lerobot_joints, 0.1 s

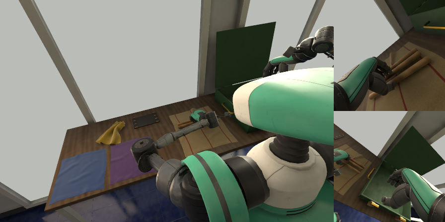R joints 125 82 -69 128 -85 99 -134, 378 -278 326, 0 0 -100, 100 0 0, 45, tips 15 17 124, 21 77 125, 4 77 125, -12 77 122, -28 80 110. L joints 75 28 -83 114 19 -86 81, 516 -10 37, 25 -1 -97, -97 4 -25, 24, tips 15 -28 124, 21 -67 126, 4 -67 125, -12 -67 122, -28 -69 109. Torso joints 224. Base. Camera -90 318 700, 75 -17 -63, -29 -95 -8
{"right_j1.pos": 124.7, "right_j2.pos": 82.0, "right_j3.pos": -69.1, "right_j4.pos": 128.2, "right_j5.pos": -85.0, "right_j6.pos": 98.7, "right_j7.pos": -133.9, "right_grip.pos": 47, "right_thumb_x.pos": 15.4, "right_thumb_y.pos": 17.0, "right_thumb_z.pos": 124.3, "right_index_x.pos": 21.4, "right_index_y.pos": 76.6, "right_index_z.pos": 125.1, "right_middle_x.pos": 3.7, "right_middle_y.pos": 77.0, "right_middle_z.pos": 125.5, "right_ring_x.pos": -12.4, "right_ring_y.pos": 76.9, "right_ring_z.pos": 121.9, "right_little_x.pos": -28.0, "right_little_y.pos": 79.5, "right_little_z.pos": 109.6, "left_j1.pos": 75.2, "left_j2.pos": 28.2, "left_j3.pos": -83.1, "left_j4.pos": 113.9, "left_j5.pos": 18.7, "left_j6.pos": -86.2, "left_j7.pos": 81.3, "left_grip.pos": 25, "left_thumb_x.pos": 14.8, "left_thumb_y.pos": -27.8, "left_thumb_z.pos": 123.9, "left_index_x.pos": 21.0, "left_index_y.pos": -66.6, "left_index_z.pos": 125.6, "left_middle_x.pos": 4.1, "left_middle_y.pos": -66.5, "left_middle_z.pos": 124.9, "left_ring_x.pos": -12.4, "left_ring_y.pos": -66.7, "left_ring_z.pos": 121.8, "left_little_x.pos": -28.0, "left_little_y.pos": -68.5, "left_little_z.pos": 109.3, "t1.pos": 224.3, "forward.pos": 0.0, "left.pos": 0.0, "turn_left.pos": 0.0}

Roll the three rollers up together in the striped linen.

{"right_j1.pos": 124.7, "right_j2.pos": 81.9, "right_j3.pos": -69.2, "right_j4.pos": 128.2, "right_j5.pos": -85.0, "right_j6.pos": 98.7, "right_j7.pos": -133.8, "right_grip.pos": 47, "right_thumb_x.pos": 15.4, "right_thumb_y.pos": 17.1, "right_thumb_z.pos": 124.3, "right_index_x.pos": 21.4, "right_index_y.pos": 76.7, "right_index_z.pos": 125.1, "right_middle_x.pos": 3.8, "right_middle_y.pos": 76.4, "right_middle_z.pos": 125.5, "right_ring_x.pos": -12.3, "right_ring_y.pos": 76.8, "right_ring_z.pos": 121.8, "right_little_x.pos": -27.9, "right_little_y.pos": 79.7, "right_little_z.pos": 109.6, "left_j1.pos": 77.4, "left_j2.pos": 30.8, "left_j3.pos": -80.3, "left_j4.pos": 115.4, "left_j5.pos": 23.6, "left_j6.pos": -85.8, "left_j7.pos": 78.0, "left_grip.pos": 25, "left_thumb_x.pos": 14.9, "left_thumb_y.pos": -28.0, "left_thumb_z.pos": 123.9, "left_index_x.pos": 20.9, "left_index_y.pos": -65.9, "left_index_z.pos": 125.6, "left_middle_x.pos": 4.1, "left_middle_y.pos": -65.9, "left_middle_z.pos": 125.0, "left_ring_x.pos": -12.3, "left_ring_y.pos": -66.8, "left_ring_z.pos": 121.8, "left_little_x.pos": -28.0, "left_little_y.pos": -69.0, "left_little_z.pos": 109.3, "t1.pos": 224.2, "forward.pos": 0.0, "left.pos": 0.1, "turn_left.pos": 0.0}
